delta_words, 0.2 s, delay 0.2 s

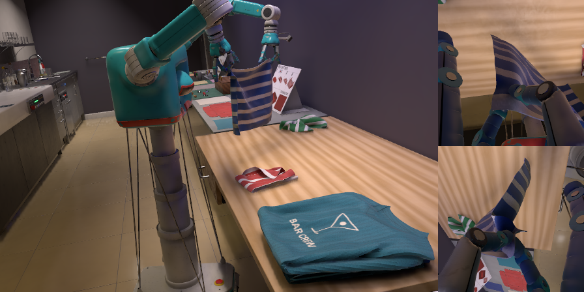R 15 164 1574, 21 94 25, -77 0 64, 0, tips 0 -6 120, 75 0 122, 0 3 119, -76 0 121. L 216 175 1831, -10 99 -11, 78 1 -63, 0, tips 0 6 120, 81 0 120, 0 -2 118, -81 0 120. Base. Camera 1357, -3 29 96, 99 11 0

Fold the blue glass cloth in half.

R left 1 near 1t500523481i500500500m500470470r499500500 L near 1t500479483i504500497m500527473r497500498 B493508402
